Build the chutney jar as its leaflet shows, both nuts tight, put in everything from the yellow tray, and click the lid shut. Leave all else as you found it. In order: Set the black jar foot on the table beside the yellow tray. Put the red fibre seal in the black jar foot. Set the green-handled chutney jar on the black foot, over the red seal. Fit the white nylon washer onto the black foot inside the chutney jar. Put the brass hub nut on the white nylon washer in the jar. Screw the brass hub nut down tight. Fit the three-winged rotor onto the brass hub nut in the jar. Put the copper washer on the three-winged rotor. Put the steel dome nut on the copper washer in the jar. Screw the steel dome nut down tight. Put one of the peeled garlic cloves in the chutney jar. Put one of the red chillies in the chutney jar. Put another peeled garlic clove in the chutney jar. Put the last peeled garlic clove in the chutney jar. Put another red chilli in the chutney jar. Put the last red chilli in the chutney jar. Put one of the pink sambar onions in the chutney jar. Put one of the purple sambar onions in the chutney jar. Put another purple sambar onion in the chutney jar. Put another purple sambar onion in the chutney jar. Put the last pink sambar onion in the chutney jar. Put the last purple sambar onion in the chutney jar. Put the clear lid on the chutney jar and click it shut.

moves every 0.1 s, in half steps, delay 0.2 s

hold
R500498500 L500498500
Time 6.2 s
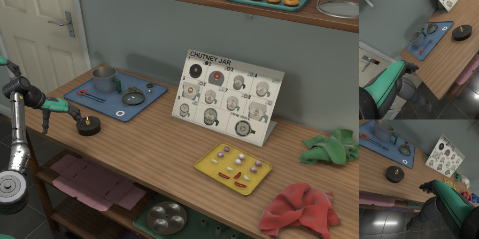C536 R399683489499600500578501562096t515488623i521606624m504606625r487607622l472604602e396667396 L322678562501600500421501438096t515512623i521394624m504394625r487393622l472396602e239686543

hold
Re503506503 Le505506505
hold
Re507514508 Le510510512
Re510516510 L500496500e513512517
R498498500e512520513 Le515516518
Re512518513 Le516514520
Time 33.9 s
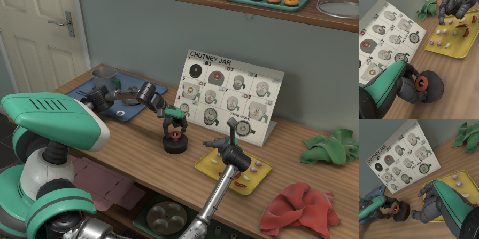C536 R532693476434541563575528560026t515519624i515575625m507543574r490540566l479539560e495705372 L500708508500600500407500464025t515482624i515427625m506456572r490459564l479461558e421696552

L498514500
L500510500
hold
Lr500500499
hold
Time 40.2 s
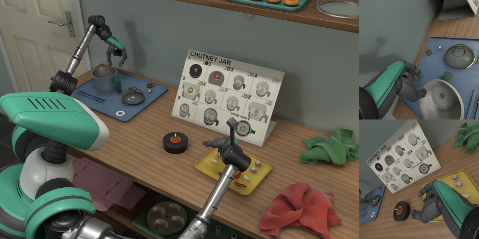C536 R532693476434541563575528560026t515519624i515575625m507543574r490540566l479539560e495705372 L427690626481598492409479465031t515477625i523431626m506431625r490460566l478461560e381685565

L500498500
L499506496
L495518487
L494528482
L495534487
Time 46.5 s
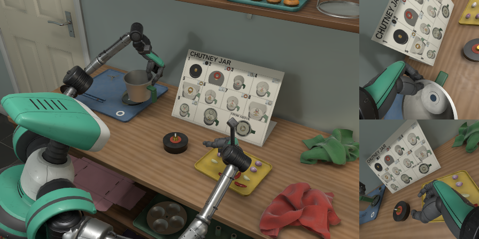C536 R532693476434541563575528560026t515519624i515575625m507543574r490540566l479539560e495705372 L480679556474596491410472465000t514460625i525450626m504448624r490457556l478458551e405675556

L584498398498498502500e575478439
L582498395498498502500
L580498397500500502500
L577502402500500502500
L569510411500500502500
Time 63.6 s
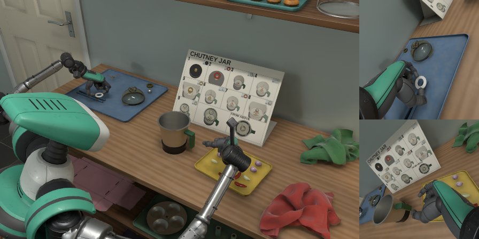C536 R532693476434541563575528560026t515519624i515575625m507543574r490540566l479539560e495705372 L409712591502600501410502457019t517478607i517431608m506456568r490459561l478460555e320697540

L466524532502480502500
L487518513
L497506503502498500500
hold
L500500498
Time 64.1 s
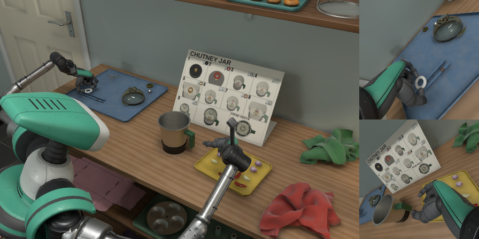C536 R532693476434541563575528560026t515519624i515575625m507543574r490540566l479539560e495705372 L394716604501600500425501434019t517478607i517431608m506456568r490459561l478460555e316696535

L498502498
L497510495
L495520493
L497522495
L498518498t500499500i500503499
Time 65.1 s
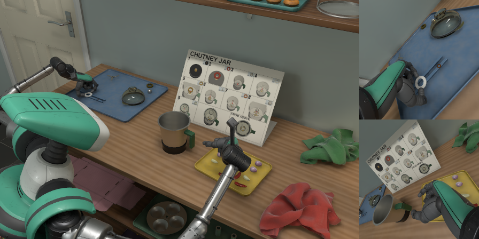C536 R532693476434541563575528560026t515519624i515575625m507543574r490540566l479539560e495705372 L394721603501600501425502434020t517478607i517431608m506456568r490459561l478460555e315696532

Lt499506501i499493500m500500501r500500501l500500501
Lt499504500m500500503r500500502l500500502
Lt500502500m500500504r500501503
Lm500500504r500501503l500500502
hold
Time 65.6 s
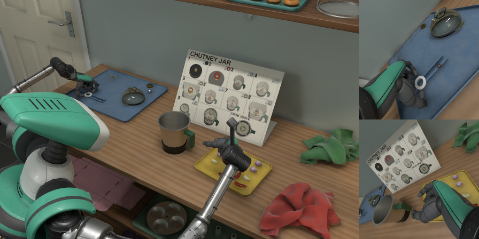C536 R532693476434541563575528560026t515519624i515575625m507543574r490540566l479539560e495705372 L394721603501600501425502434030t516484607i516423608m506456570r490459562l478460557e315696532

Lr500500502l501501502
Lm500500501
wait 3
L500484500
L500470500
L500464500e508504512
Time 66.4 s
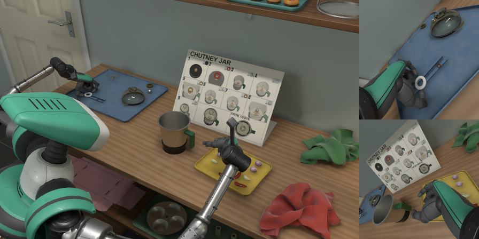C536 R532693476434541563575528560026t515519624i515575625m507543574r490540566l479539560e495705372 L394720603501600501425502434030t516484607i516422608m506456574r490460566l479461559e315696533

L500468500
L500480500
hold
hold
hold
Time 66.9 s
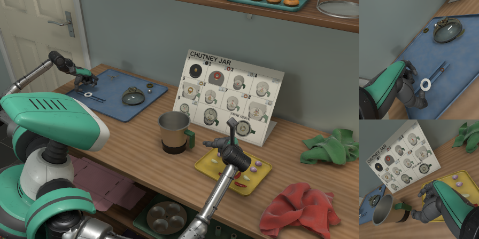C536 R532693476434541563575528560026t515519624i515575625m507543574r490540566l479539560e495705372 L394713603501600501425502434030t516484607i516422608m506456574r490460566l479461559e316696535

L500490500
L500482500
L500486500
hold
L500498500
hold
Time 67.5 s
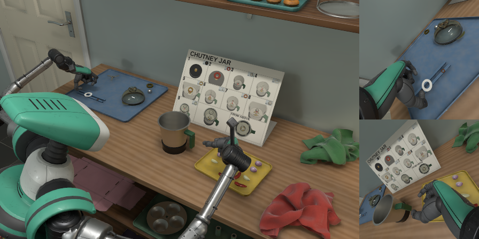C536 R532693476434541563575528560026t515519624i515575625m507543574r490540566l479539560e495705372 L394711603501600501425502434030t516484607i516422608m506456574r490460566l479461559e317696535

hold
Lt500501504i499497505
Lt503508512i498488513
Lt499518516i498479515
Lt497524511i500478509
Lt499518504
Lt499509499
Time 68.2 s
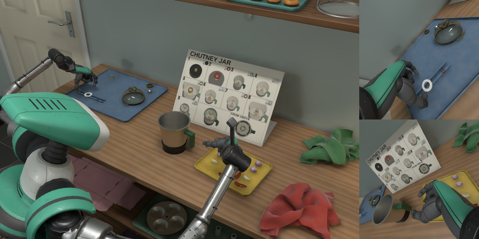C536 R532693476434541563575528560026t515519624i515575625m507543574r490540566l479539560e495705372 L394711603501600501425502434053t517498622i514403624m506456574r490460566l479461559e317696535

Lt500503499i501499500
hold
hold
L498496500500502500500t500498501i500503501
L500494498t500495502
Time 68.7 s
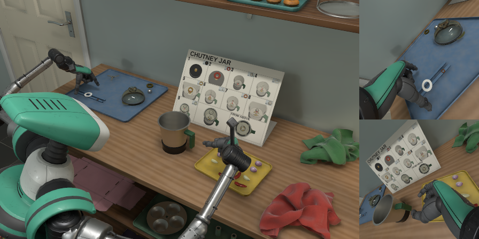C536 R532693476434541563575528560026t515519624i515575625m507543574r490540566l479539560e495705372 L394711603501600501425502434071t515512623i516394624m506456574r490460566l479461559e317696535

L500492498500502500500i500504501
L500494500t500492502i500505502
L500494500500502500500t500499500
L500494500t500498500i500505501
L500494498500502502500t500489502i500514502m500500498r500500498l500500498
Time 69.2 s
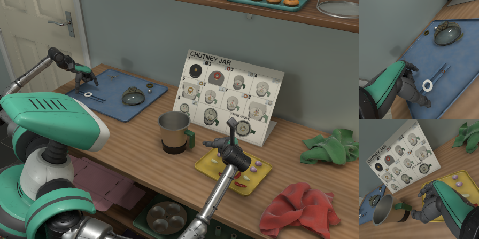C536 R532693476434541563575528560026t515519624i515575625m507543574r490540566l479539560e495705372 L394709603501600501424502435060t515504625i516401626m506456574r490460566l479461559e317696536

L500494498500504502500t500498499i500502499m499500500r499500500l500501500
L500492498t500500499i500499499m500500501l500500501
L500492500t500501498i500497498m500500501r500500501l500500501
L500494500500502500500t500498499i500503499
L500496498t500496500i500504500
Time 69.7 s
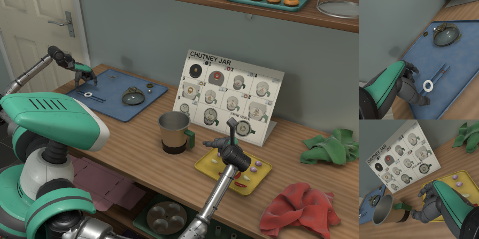C536 R532693476434541563575528560026t515519624i515575625m507543574r490540566l479539560e495705372 L394708602501600501422501437054t515501625i516406626m506457574r490460566l479461560e318695537

L500496498498502500500t499495500i499505500
L500494498498502500500t500494501i500507501
L500494500500502500500t500484500i500516500m500500497r500499498l500500498
L500496500500502500500t500497500i500503500m500500501r500499500l501500500
L500498500500502500500t500499499i500501499m500500501r500500501l500500501
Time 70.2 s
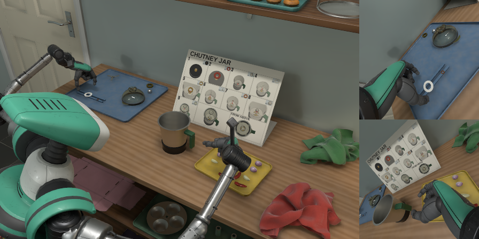C536 R532693476434541563575528560026t515519624i515575625m507543574r490540566l479539560e495705372 L394706602501600500421501438038t515491625i515418626m506456573r490460565l479461559e318695538

L500498500500502500500t500501500i500503500m500500501l500500501
L500500498500502500500t500492499i500512499m500500498r500500499l500500499
L500504498500502500500t500496500i500502500m500499500r499500500l501500500
L498512498500502500500i500499500m500500501
L498518500500502500500t500500501i500496500r500500501l500500501
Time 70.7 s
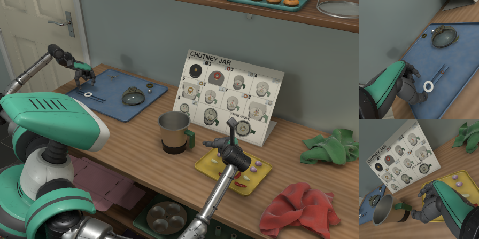C536 R532693476434541563575528560026t515519624i515575625m507543574r490540566l479539560e495705372 L394707602500600500420500440027t515484624i515427625m506456573r490460565l479461559e319695538

L500512500t500499500
hold
hold
hold
L498518500
L498536500502500498500
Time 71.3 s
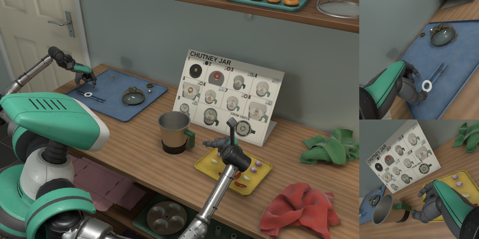C536 R532693476434541563575528560026t515519624i515575625m507543574r490540566l479539560e495705372 L394709602500600500419500441029t515484624i515423625m506456575r490460566l479461560e318696537

L498542500
L498536500
L498522500
hold
hold
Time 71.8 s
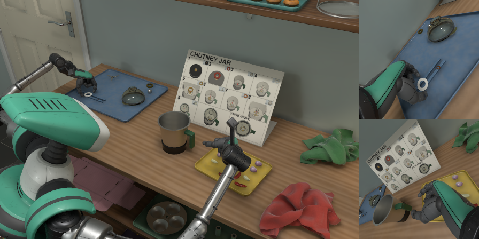C536 R532693476434541563575528560026t515519624i515575625m507543574r490540566l479539560e495705372 L394718602501600501420502441029t515484624i515423625m506456575r490460566l479461560e316696534

hold
L500502500t500495500i500504500
L500500500
Li500504500
Lt500496500i500504500
Lt500496500i500504500
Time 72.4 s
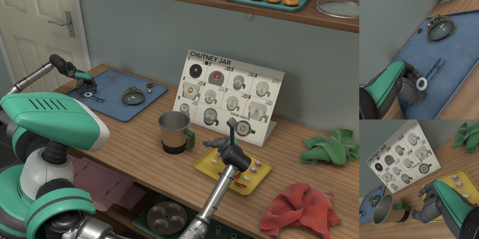C536 R532693476434541563575528560026t515519624i515575625m507543574r490540566l479539560e495705372 L394718602501600501420501441023t515480624i515427625m506456575r490460566l479461560e316696534

Lt500496500i500504500
Lt500499500i500501500m500500499r500500499l500500499
Lm500500498r500500498
Lt500498500i500502500m500500498l500500498
Lm500500498r500500498
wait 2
L500498500
L500492500
L500486500
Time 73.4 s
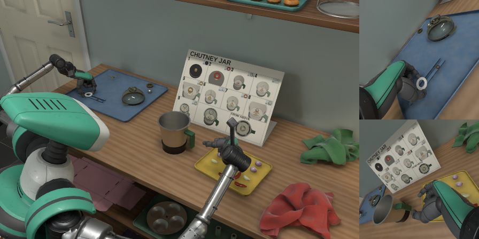C536 R532693476434541563575528560026t515519624i515575625m507543574r490540566l479539560e495705372 L394717602501600501419501441021t515478625i515428626m506456572r490460564l478461558e316696534

L500480500
L503466497e506502510
L512454490e513500517
L540452466e514496519
L569458439e519490525
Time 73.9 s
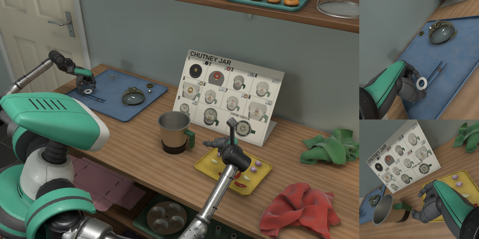C536 R532693476434541563575528560026t515519624i515575625m507543574r490540566l479539560e495705372 L395710601501600501420502441021t515478625i515428626m506456572r490460564l478461558e317696536

L587464421502500500500e528490533
L595470414
L597474413502500502500
L597474413
L597474413
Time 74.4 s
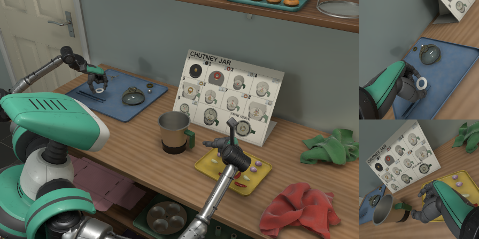C536 R532693476434541563575528560026t515519624i515575625m507543574r490540566l479539560e495705372 L418701581500600503420502441021t515478625i515428626m506456572r490460564l478461558e326693546

L597474413500500500500
L597474413
L597472413e663514558
L597472411502502500500
L597472411e653478513
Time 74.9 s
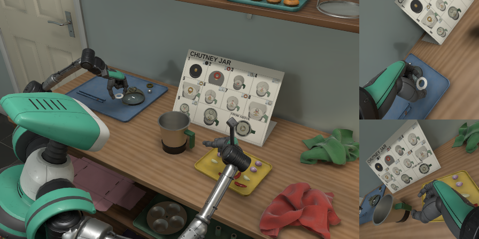C536 R532693476434541563575528560026t515519624i515575625m507543574r490540566l479539560e495705372 L444694557500600502420501440021t515478625i515428626m506456572r490460564l478461558e360696565

L598474409e626454495
L595472410e607430478
Re500498500 L595472410502500500500e591416467
L597476413e580410454
L597476413e578418443
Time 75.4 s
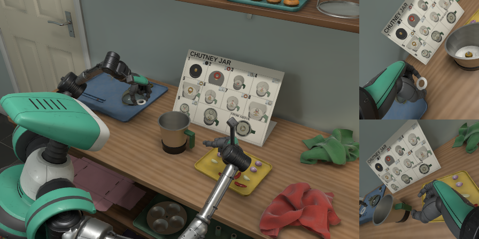C536 R532693476434541563575528560026t515519624i515575625m507543574r490540566l479539560e495704372 L471686532498600504420501441021t515478625i515428626m506456572r490460564l478461558e395682562

L595474414e582434434
L592480416500502498500e584460432
L584490424e578474433
L554516450
L523538478
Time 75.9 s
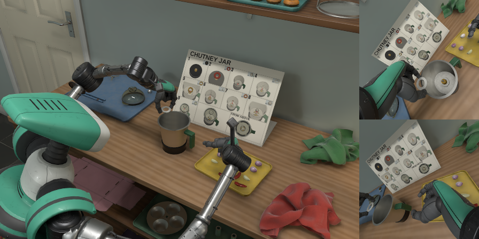C536 R532693476434541563575528560026t515519624i515575625m507543574r490540566l479539560e495705372 L496680509498600506419501441021t515478625i515428626m506456572r490460564l478461558e417666544

L507530497
hold
L500500500500500500500
hold
L498504500
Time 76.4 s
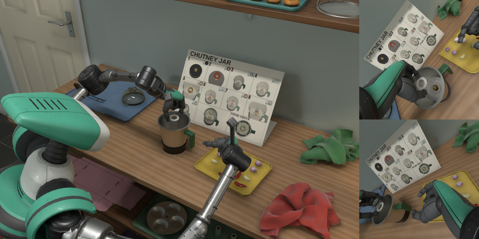C536 R532693476434541563575528560026t515519624i515575625m507543574r490540566l479539560e495705372 L499686507498600505419502441021t515478625i515428626m506456572r490460564l478461558e420668543

L500518498507500506500
L503534497514500509500
L503550497514500509500
L501558496508500508500
L498560500505500505500e503516507
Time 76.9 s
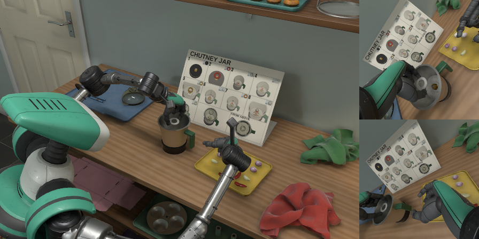C536 R532693476434541563575528560026t515519624i515575625m507543574r490540566l479539560e495705372 L499691506494599512419502441021t515478625i515428626m506456572r490460564l478461558e422669542

L498556500
L498544500
L498530500
L498520500
L500516500
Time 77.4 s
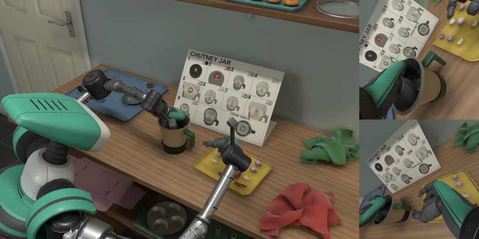C536 R532693476434541563575528560026t515519624i515575625m507543574r490540566l479539560e495705372 L499706506491598515419502441021t515478625i515428626m506456572r490460564l478461558e423674544

L500514500
L498514500
hold
hold
hold
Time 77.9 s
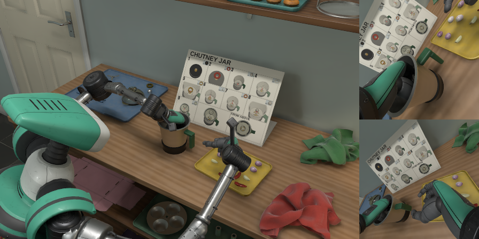C536 R532693476434541563575528560026t515519624i515575625m507543574r490540566l479539560e495705372 L499709506491598515419502441020t514477624i515428626m506456572r490460564l478461558e423675544

L500504502i500502500
L500498502t501500500i500499500
Lt500501500
L500498500t500502500i500498500
Lt500503500i500497500
L500494500i500497500
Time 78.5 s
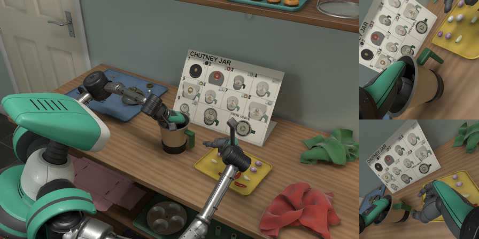C536 R532693476434541563575528560026t515519624i515575625m507543574r490540566l479539560e495705372 L499709506491598515419501441022t515478624i515427626m506457572r490460564l478461558e423675544

L500476500t500502500m500500501r500500501l500500501
L500452500i500500499m500500502r500500502e496476491
L500422500495500497500i500501500m500500502e492468490
L500404500492500492500l501500501e488466491
L498414502488500489500m500500501
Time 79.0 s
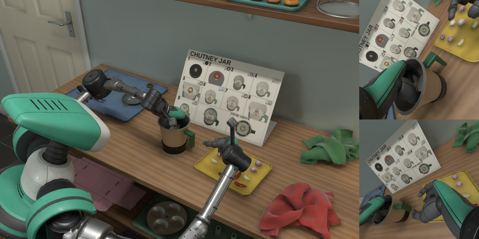C536 R532693476434541563575528560026t515519624i515575625m507543574r490540566l479539560e495705372 L500699506492599514419501441026t514481624i515424625m506457573r490460565l478461559e422671543

L500440502486500491500
L501468504491500494500
L500488502
hold
hold
